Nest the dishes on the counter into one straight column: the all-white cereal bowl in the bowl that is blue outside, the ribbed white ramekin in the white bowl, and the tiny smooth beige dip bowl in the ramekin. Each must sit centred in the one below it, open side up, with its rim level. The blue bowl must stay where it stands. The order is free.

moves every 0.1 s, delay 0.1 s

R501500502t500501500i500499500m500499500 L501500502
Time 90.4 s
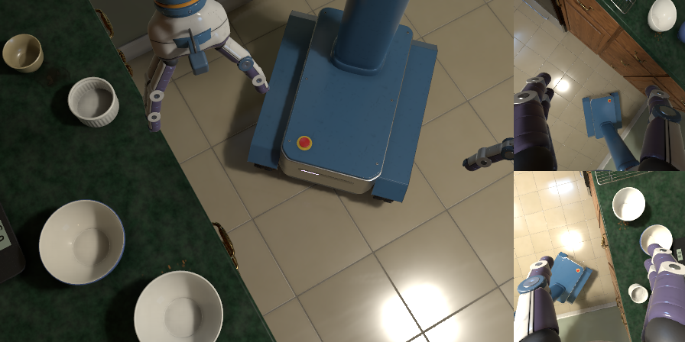C573 R482673329512591461405499468126t500425646i512574647m488574647e500615435 L585680301468591474412481543126t500575645i512426647m488426647e626615400

R499503500500503498500t500512500i500488500m500488500 L501498502
R496510496499506495500
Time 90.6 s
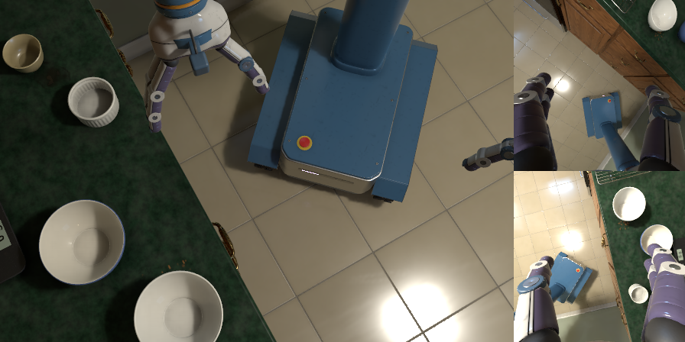C573 R482673329512591461405499469126t500426646i512573647m488573647e500615435 L585680301468591474412481543126t500575645i512426647m488426647e626615400

R493518491499510492500t500510499i500490499m500490499
R491522488499513490500t500507499i500490499m500490499
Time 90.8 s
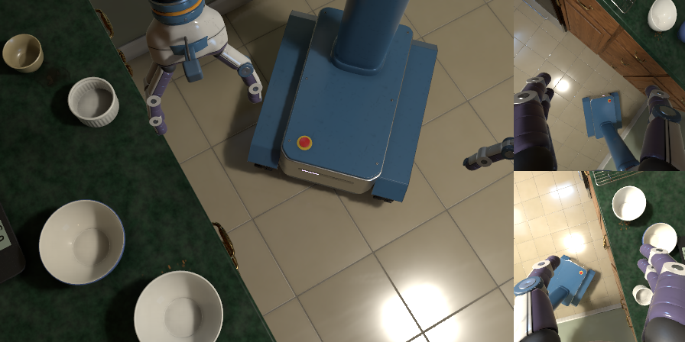C573 R481676327514591460403503474109t500436646i512562647m488562647e498616434 L585680301468591474412481543126t500575645i512426647m488426647e626615400

R490524487499514489500t500506500i500489500m500489500
R490525487499514489500t500506500i500488500m500488500
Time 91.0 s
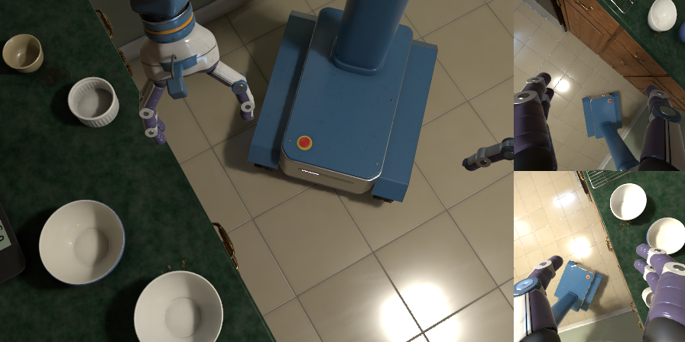C573 R479681324517589458402512484100t500440645i512557646m488557646e495617432 L585680301468591474412481543126t500575645i512426647m488426647e626615400

R491525488499514489500t500506500i500488500m500488500
R491525487499515489500t500507500i500488500m500488500
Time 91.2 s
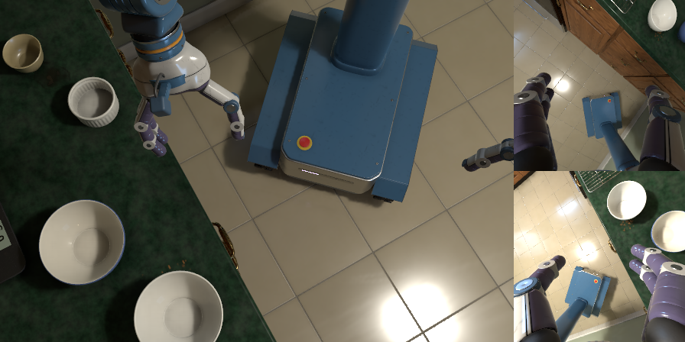C573 R477687320520588456402520494089t500444646i512550647m488550647e491619429 L585680301468591474412481543126t500575645i512426647m488426647e626615400

R490525487498514489500t500508500i500488500m500488500
R490525487498514489500t500509500i500488500m500488500
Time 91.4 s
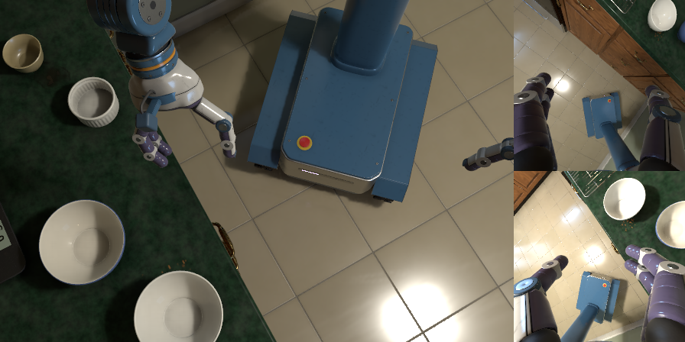C573 R475692317523585453404528505078t500448646i512542647m488542647e487621426 L585680301468591474412481543126t500575645i512426647m488426647e626615400

R490525488499515489500t500509500i500488500m500488500
R490525488499515489500t500509500i500488500m500488500
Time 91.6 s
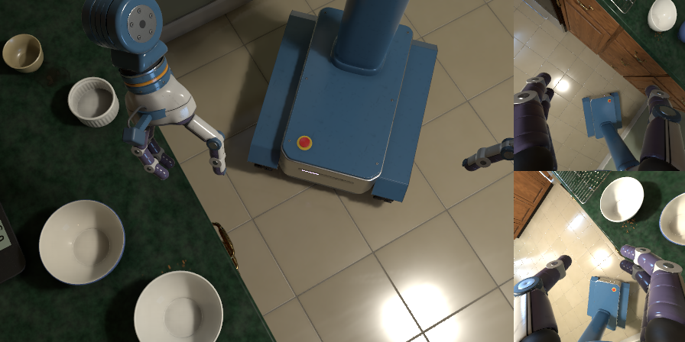C573 R473698313525583450408536515065t500453646i512535647m488535647e483623423 L585680301468591474412481543126t500575645i512426647m488426647e626615400

R491525488499514489500t500509500i500488500m500488500
R491525488499514489500t500511500i500495500m500495500
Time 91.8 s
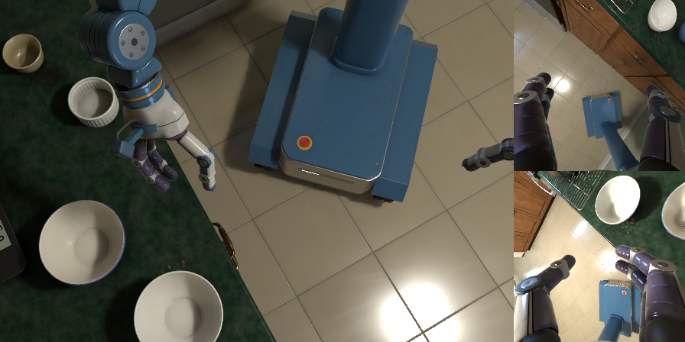C573 R471704310526580447414544524053t500458646i512528647m488528647e480626420 L585680301468591474412481543126t500575645i512426647m488426647e626615400

R491524488498515489500t500512500i500495500m500495500
R491525488498515489500t500512500
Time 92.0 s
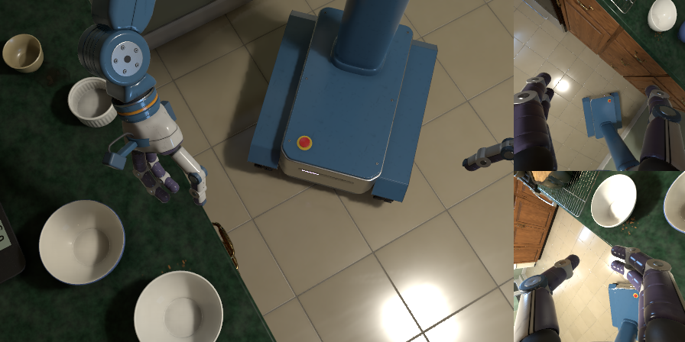C573 R469710307527578443421552533042t500465646i512524647m488524647e477629417 L585680301468591474412481543126t500575645i512426647m488426647e626615400

R491525489499514489500t500503499i500496499m500496499
R491525489499514489500t500512496i500489497m500489497
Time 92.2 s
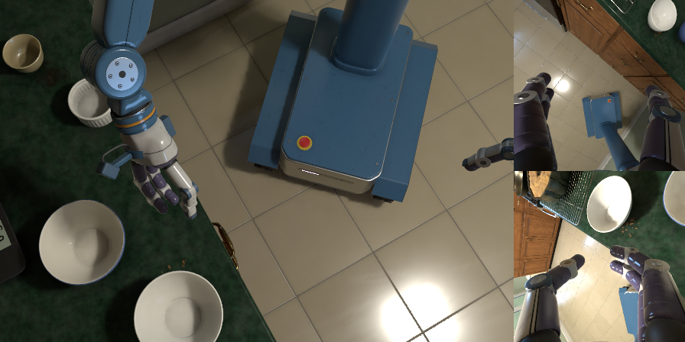C573 R467716304528575440430559541033t500472646i512522647m488522647e475633413 L585680301468591474412481543126t500575645i512426647m488426647e626615400

R491526489499514489500t500505499i500497499m500497499
R491526489499515489500t500513497i500492498m500492498
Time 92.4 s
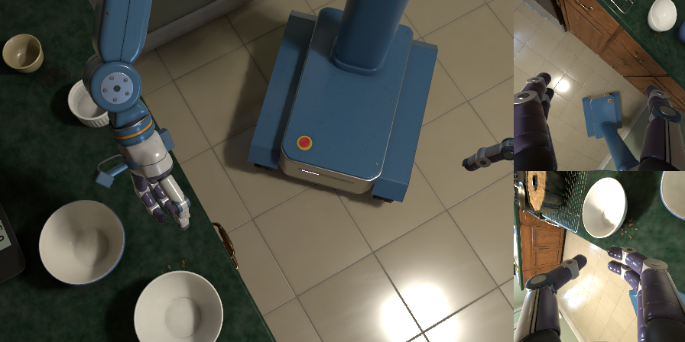C573 R465721300527572437440564547024t500477644i512517645m488517645e473636410 L585680301468591474412481543126t500575645i512426647m488426647e626615400

R492526489498515489500t500499502i500506502m500506502
R492525490498514489500
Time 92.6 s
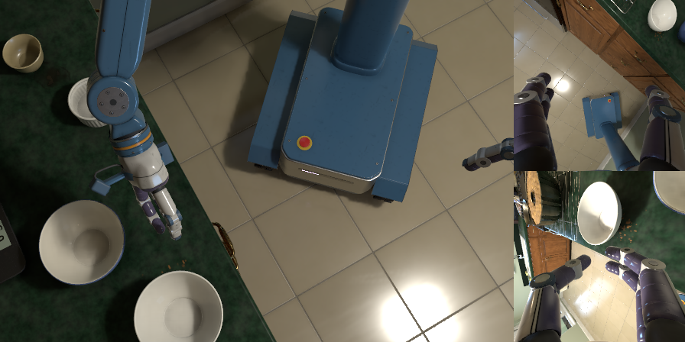C573 R463727297526570433451569553017t500482643i512515645m488515645e471640406 L585680301468591474412481543126t500575645i512426647m488426647e626615400

R492525490499514489500
R493524491499514490500
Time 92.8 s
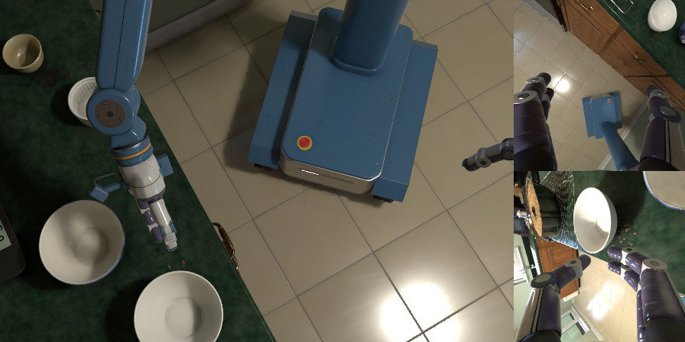C573 R461733294525567430463573557025t500478645i512520646m488520646e470644403 L585680301468591474412481543126t500575645i512426647m488426647e626615400

R495521493499512492500
R496516496499509493500
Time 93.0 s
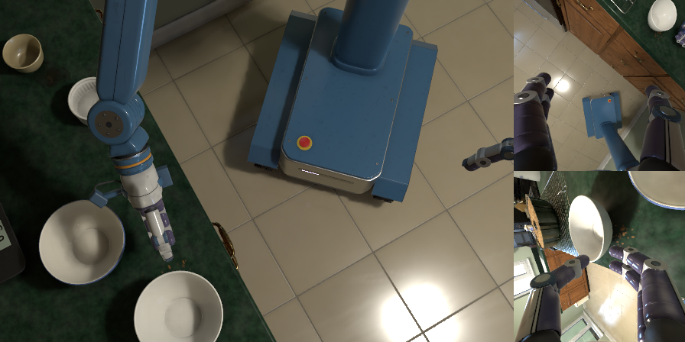C573 R459739292523565428475576560027t500477645i512522647m488522647e470648399 L585680301468591474412481543126t500575645i512426647m488426647e626615400

R498509499499506496500
R500503502
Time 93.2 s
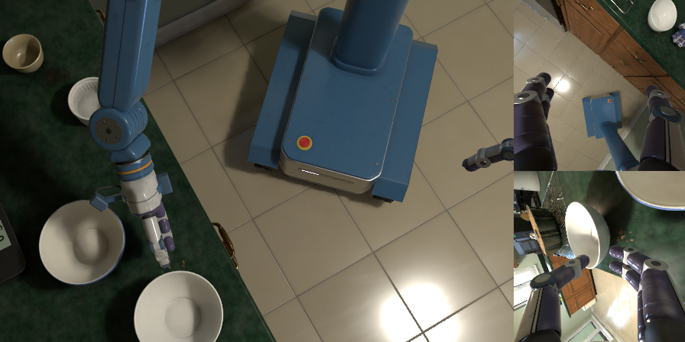C573 R459742290522564426482577561028t500477645i512522647m488522647e470651397 L585680301468591474412481543126t500575645i512426647m488426647e626615400

hold
R501499503499500500500
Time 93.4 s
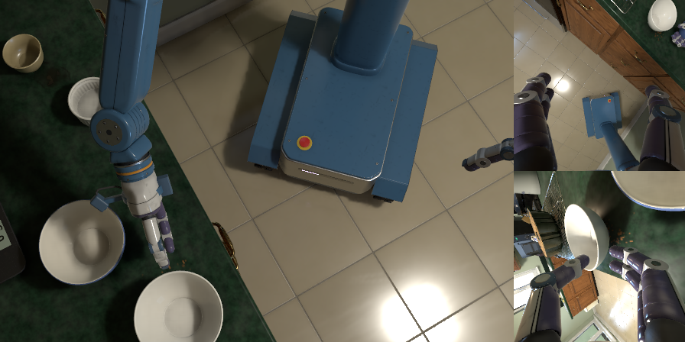C573 R458742290521563426483577561028t500477645i512522647m488522647e470652397 L585680301468591474412481543126t500575645i512426647m488426647e626615400

hold
hold
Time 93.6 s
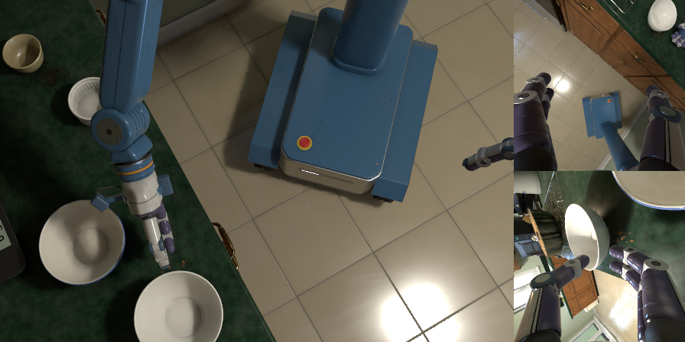C573 R459742290521563425483578561028t500477645i512522647m488522647e470652397 L585680301468591474412481543126t500575645i512426647m488426647e626615400

R502505497500500500500
R505514489
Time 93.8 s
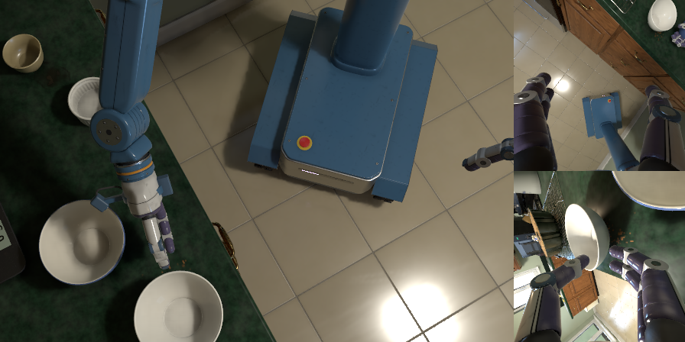C573 R458743290521563425483578561028t500477645i512522647m488522647e470652397 L585680301468591474412481543126t500575645i512426647m488426647e626615400

R506519486
R506518487 L501500501
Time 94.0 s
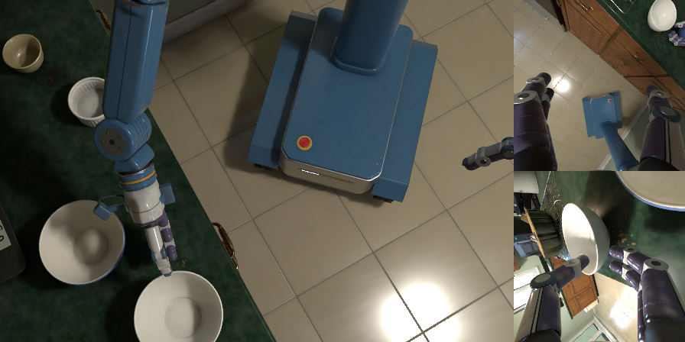C573 R460746286522563426483577561028t500477645i512522647m488522647e471655393 L585680301468591474412481543126t500575645i512426647m488426647e626615400

R504511493
hold
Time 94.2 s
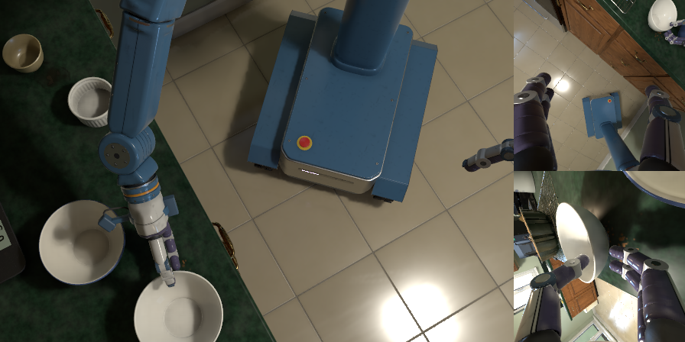C573 R461750283522564426483577561028t500477645i512522647m488522647e473659389 L585680301468591474412481543126t500575645i512426647m488426647e626615400

R501499504
hold
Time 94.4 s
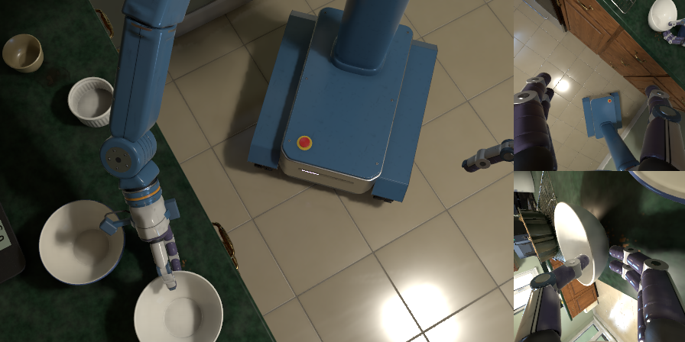C573 R461751282522563426483577561028t500477645i512522647m488522647e473660388 L585680301468591474412481543126t500575645i512426647m488426647e626615400

hold
hold
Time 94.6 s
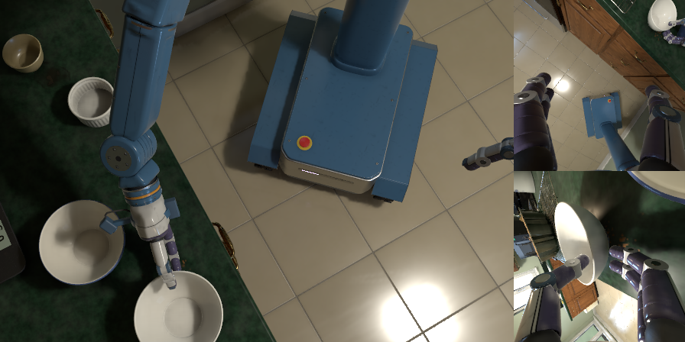C573 R461750283521563426483577561028t500477645i512522647m488522647e473660388 L585680301468591474412481543126t500575645i512426647m488426647e626615400

Rt500505500i500495500m500495500
hold
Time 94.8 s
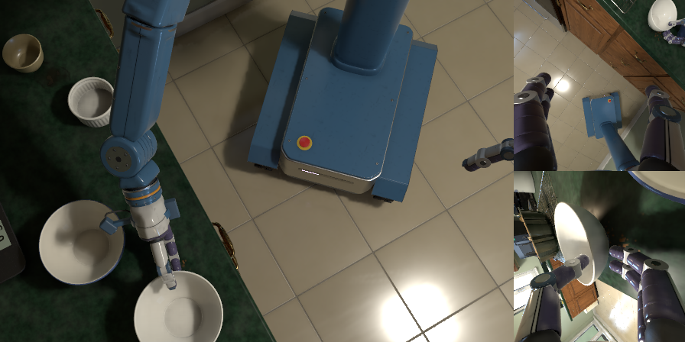C573 R461751282521563426483577561028t500477645i512522647m488522647e473660388 L585680301468591474412481543126t500575645i512426647m488426647e626615400

Rt500505500i500494500m500494500
Rt500505500i500494500m500494500
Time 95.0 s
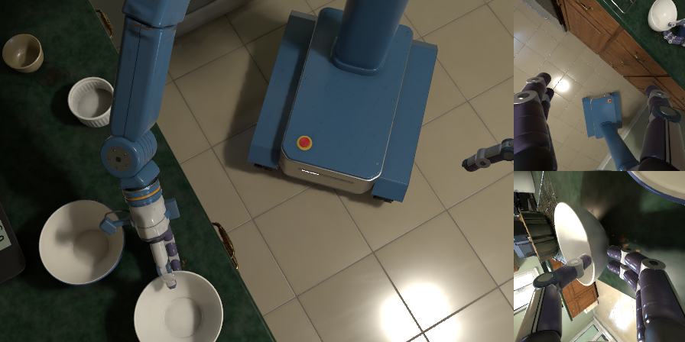C573 R461751282521563426483577561020t500481645i512518647m488518647e473660388 L585680301468591474412481543126t500575645i512426647m488426647e626615400

Rt500505500i500499500m500497500
Rt500505500m500500499
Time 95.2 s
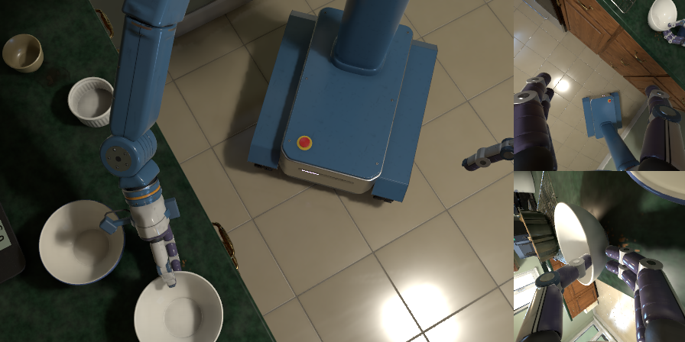C573 R461751283521563426483577561015t500484645i512516647m488516647e473660388 L585680301468591474412481543126t500575645i512426647m488426647e626615400

Rt500501500i500497499m500497499
Rt500508496i500489496m500489496
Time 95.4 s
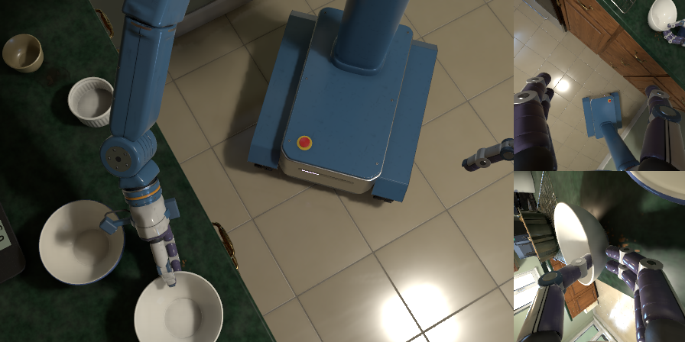C573 R461751282521563426483577561014t500486646i512517647m488517647e473660388 L585680301468591474412481543126t500575645i512426647m488426647e626615400

Rt500515492i500482493m500483494
Rt500520489i500481492m500481492
Ri500484494m500484494
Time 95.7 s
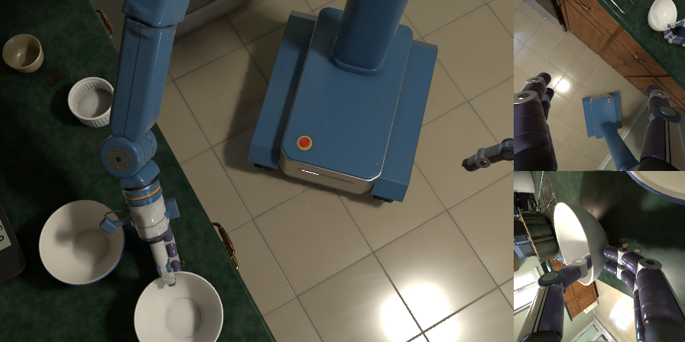C573 R461751282521564426483577561009t500487645i512513646m488513646e473661388 L585680301468591474412481543126t500575645i512426647m488426647e626615400

Rt500520489
Rt500519490
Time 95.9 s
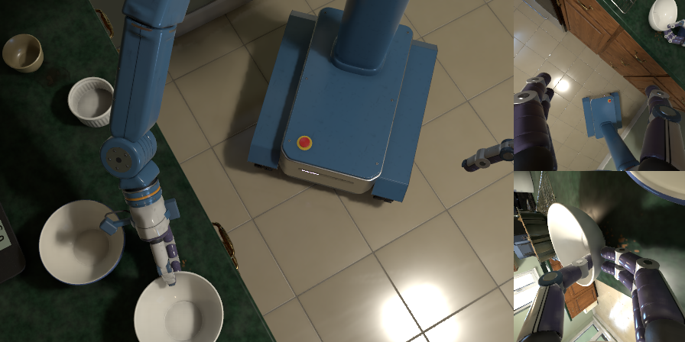C573 R461751282521564426483577561005t500488644i512510645m488510645e473661388 L585680301468591474412481543126t500575645i512426647m488426647e626615400

hold
hold
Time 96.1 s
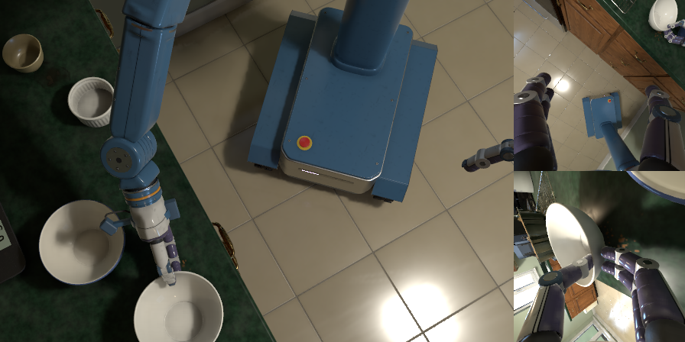C573 R461751282521564426482577561005t500488644i512510645m488510645e473661388 L585680301468591474412481543126t500575645i512426647m488426647e626615400

hold
hold
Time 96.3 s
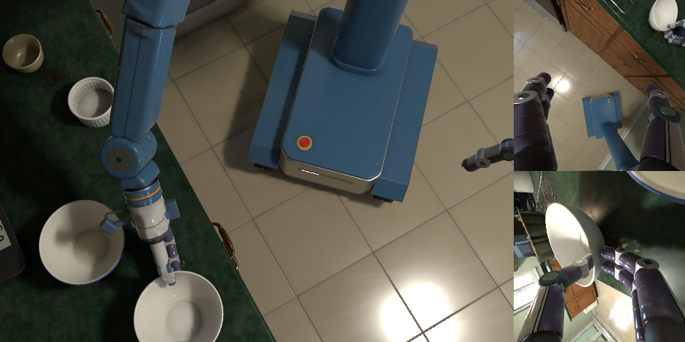C573 R461751282521564426483577561005t500488644i512510645m488510645e474660388 L585680301468591474412481543126t500575645i512426647m488426647e626615400

R501497504
R501495505
hold
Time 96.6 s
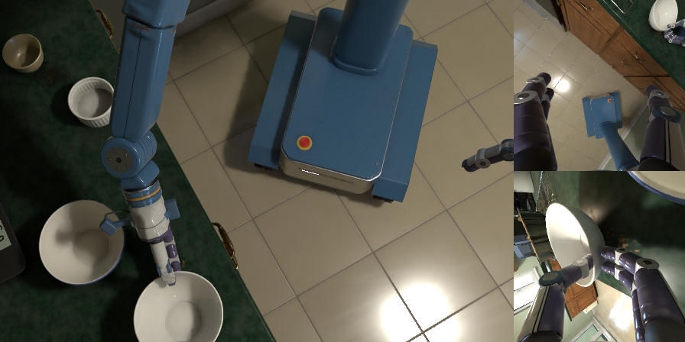C573 R461751282521564426483577561005t500488644i512510645m488510645e474660388 L585680301468591474412481543126t500575645i512426647m488426647e626615400

hold
hold
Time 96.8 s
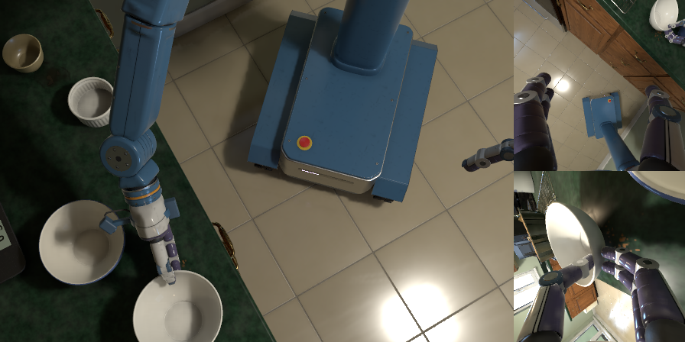C573 R461750283521564426483577561005t500489644i512511645m488510645e473660389 L585680301468591474412481543126t500575645i512426647m488426647e626615400

hold
hold
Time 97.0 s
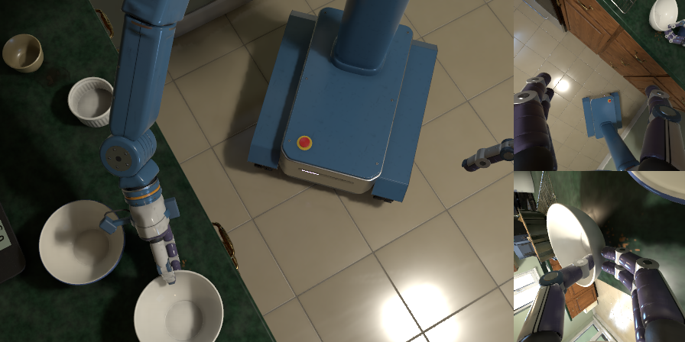C573 R461750283521564426483577561005t500489644i512511646m488511646e473660389 L585680301468591474412481543126t500575645i512426647m488426647e626615400

hold
R499490505
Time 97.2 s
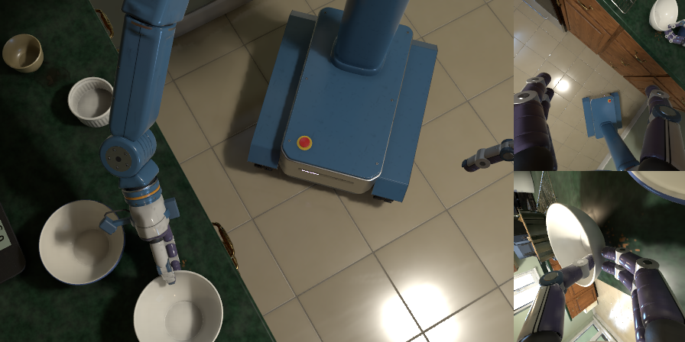C573 R461750283521564426483577561005t500489644i512511646m488511646e473660389 L585680301468591474412481543126t500575645i512426647m488426647e626615400

R496482508
R489475513500501500500
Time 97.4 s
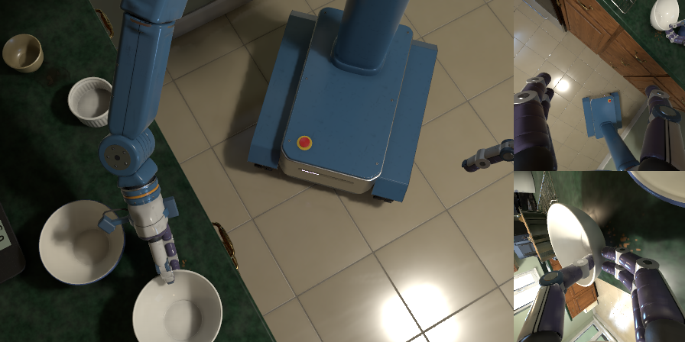C573 R460748283521564426482577561005t500489644i512511646m488511646e473659389 L585680301468591474412481543126t500575645i512426647m488426647e626615400

R483472518501502500500
R475471523502503501500
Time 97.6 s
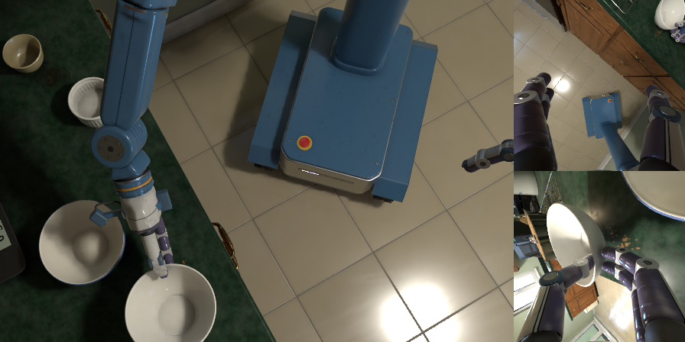C573 R457743285521565427483576562005t500489644i512511646m488511646e472656392 L585680301468591474412481543126t500575645i512426647m488426647e626615400

R468472528502503501500
R463475531503504501500
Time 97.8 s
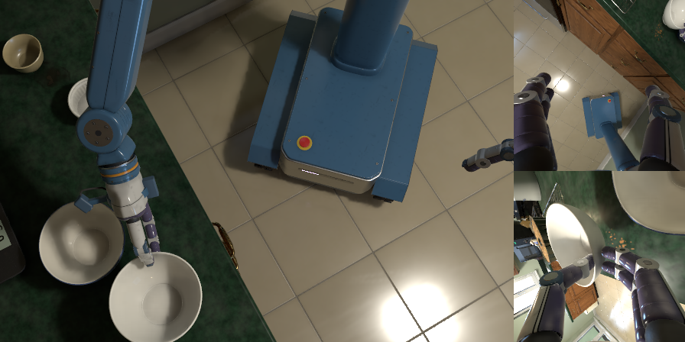C573 R451737290519566428484575564005t500489644i512511646m488511646e469652397 L585680301468591474412481543126t500575645i512426647m488426647e626615400

R461480532503504501500
R459484534503504501500
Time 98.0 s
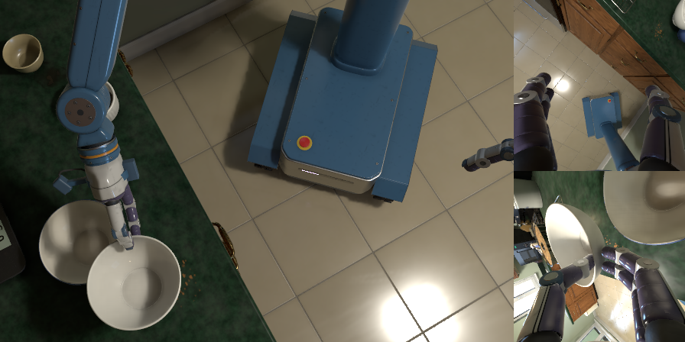C573 R443732296517568429485573566005t500489644i512511646m488511646e464649404 L585680301468591474412481543126t500575645i512426647m488426647e626615400

R459488535504503501500
R460490534504503501500
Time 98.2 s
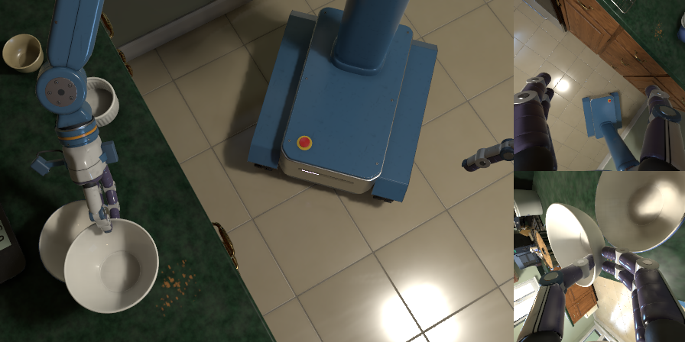C573 R435730303515570430486572568004t500489644i512511646m488511646e459648411 L585680301468591474412481543126t500575645i512426647m488426647e626615400

R465493531503504501500
R472495526502503501500
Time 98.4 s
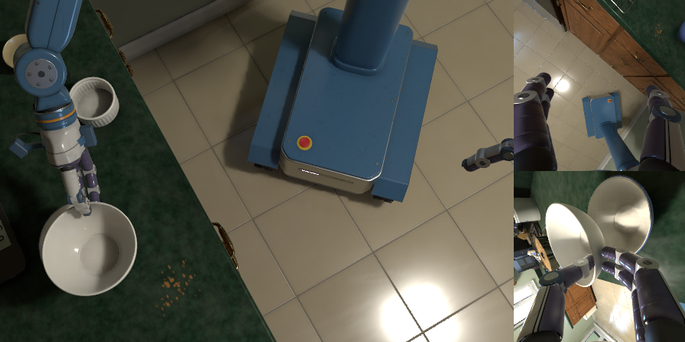C573 R427729309514572432487570571004t500489644i512511646m488511646e454649418 L584680301468591474412481543126t500575645i512426647m488426647e626615400

R479496521502502501500
R489496514
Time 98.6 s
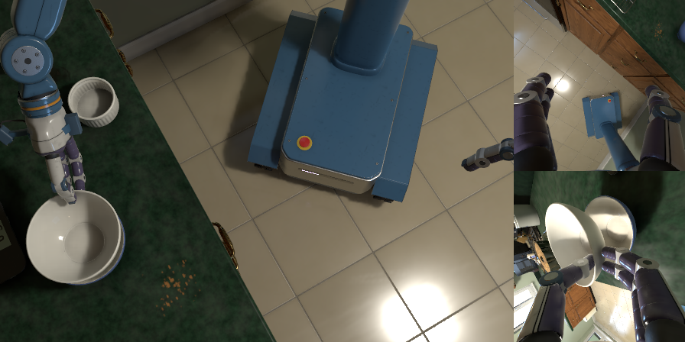C573 R421728313512573433488568572004t500489644i512511646m488511646e451650422 L584680301468591474412481543126t500575645i512426647m488426647e626615400

R496497508
R500497505500501500500
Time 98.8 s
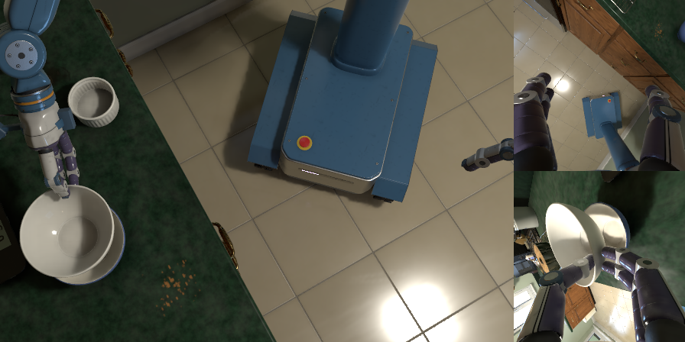C573 R419728315512574433488568573004t500490644i512511646m488511646e450651424 L584680301468591474412481543126t500575645i512426647m488426647e626615400

hold
hold
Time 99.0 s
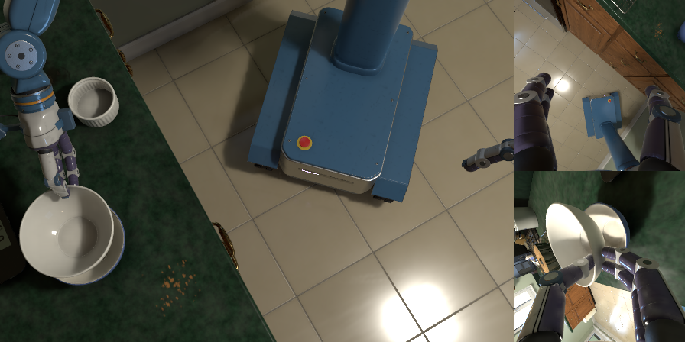C573 R419728315512574433488568573004t500489644i512511646m488511646e450651424 L585680301468591474412481543126t500575645i512426647m488426647e626615400

hold
hold
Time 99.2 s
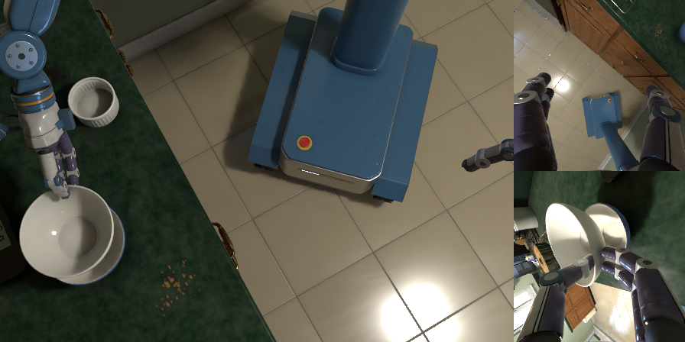C573 R419728315512574434488567573004t500490644i512511646m488511646e450651424 L585680301468591474412481543126t500575645i512426647m488426647e626615400

R500498506499501500500
R501498506
